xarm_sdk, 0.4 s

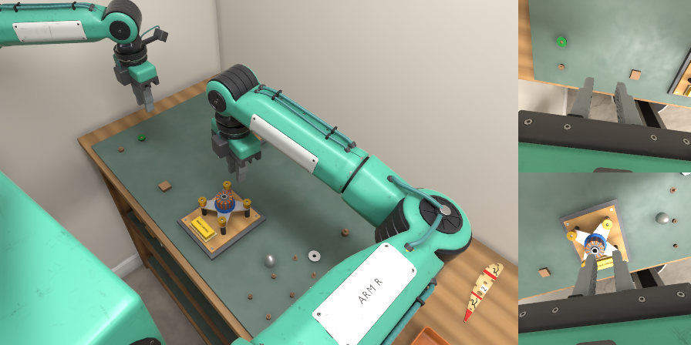R 496 41 197, 0 0 -100, -30 -95 0, 21. L 520 359 216, 0 0 -100, -15 -99 0, 29. Base. Camera 109 -305 769, 54 40 -74, 61 -79 1
right.set_servo_cartesian([496.0, 40.9, 197.0, 179.9, 0.0, -17.6])
right.set_gripper_position(165)
left.set_servo_cartesian([520.1, 358.5, 216.0, -180.0, -0.1, -8.9])
left.set_gripper_position(225)
base.move(0.0, 0.0, 0.0)

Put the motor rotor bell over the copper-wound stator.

right.set_servo_cartesian([536.9, -45.1, 224.5, 179.9, 0.1, -15.8])
left.set_servo_cartesian([520.3, 357.9, 216.2, -179.9, -0.1, -8.9])
base.move(0.0, -0.1, 0.0)
